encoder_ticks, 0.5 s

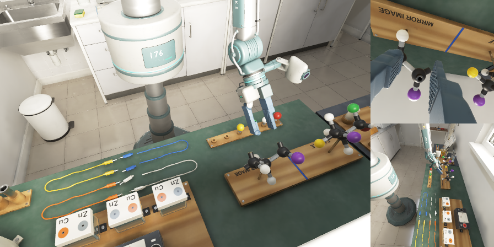R joints -17 58 110 16 -28 8, 646 153 178, 62 5 -78, 10 98 14, 44. Torso joints 409. Base. Camera 914 -285 683, -61 31 -73, 49 87 -4
1855,2712,3302,2234,1734,2143,44,409,0,0,2048

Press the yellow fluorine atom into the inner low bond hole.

1696,2881,3417,2410,1254,2191,44,408,0,0,2048
